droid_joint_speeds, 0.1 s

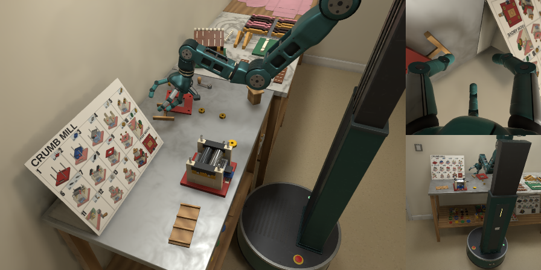R joints -7 28 83 3 -102 -43, 615 147 962, 51 56 -66, 37 54 75, 82, tips 0 -49 152, 43 25 152, -43 25 152. Torso joints 758. Base. Camera 94 964 1700, 28 -67 -69, -92 -38 0

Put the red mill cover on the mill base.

[0.18, 0.08, -0.18, -0.04, 0.19, -0.88, 0.44, 0.000, 0.000, 0.000, 0.000, 0.000, 0.000, 0.000, 0.000, 0.000, 0.000, 0.000, 0.000, 0.00]
